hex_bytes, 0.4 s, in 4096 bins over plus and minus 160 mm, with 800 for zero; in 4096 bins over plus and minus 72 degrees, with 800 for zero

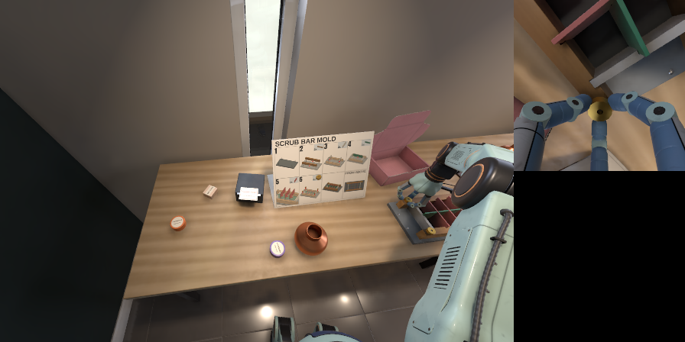R 625 676 416, 0 100 0, -84 0 -54, 22, tips 0 -18 146, 17 10 146, -18 10 147. Base. Head 8 50. Camera 746, 0 77 64, 100 0 0

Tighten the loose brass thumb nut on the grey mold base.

7FE7F880C7FB7FDCD6F7B8008377E47AC7E67CD8117DA7E8800800800800800
